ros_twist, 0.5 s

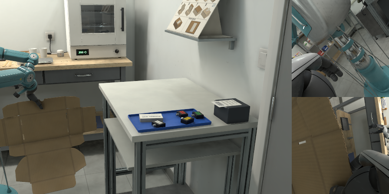R 405 -187 904, 50 3 -86, -32 93 -15, 0, tips 18 39 123, 20 52 126, 6 49 125. L 274 353 867, -14 -24 -96, 46 84 -28, 72, tips 15 -3 125, 21 -90 125, 4 -90 125. Base. Camera 467 -1778 1442, 28 91 -30, 96 -29 1

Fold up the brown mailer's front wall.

right_twist: {linear: {x: 0.020, y: -0.002, z: 0.132}, angular: {x: -0.04, y: -0.06, z: 0.52}}
right_gripper: {position: 0.000}
right_thumb: {thumb_x: -0.002, thumb_y: 0.000, thumb_z: 0.001}
right_index: {index_x: 0.000, index_y: 0.000, index_z: 0.000}
right_middle: {middle_x: 0.000, middle_y: 0.000, middle_z: 0.000}
left_twist: {linear: {x: 0.043, y: -0.024, z: 0.103}, angular: {x: 0.15, y: -0.05, z: 0.35}}
left_gripper: {position: 0.071}
left_thumb: {thumb_x: 0.000, thumb_y: 0.000, thumb_z: 0.000}
left_index: {index_x: 0.000, index_y: 0.000, index_z: 0.000}
left_middle: {middle_x: 0.000, middle_y: 0.000, middle_z: 0.000}
cmd_vel: {linear: {x: 0.000, y: 0.000}, angular: {z: 0.000}}
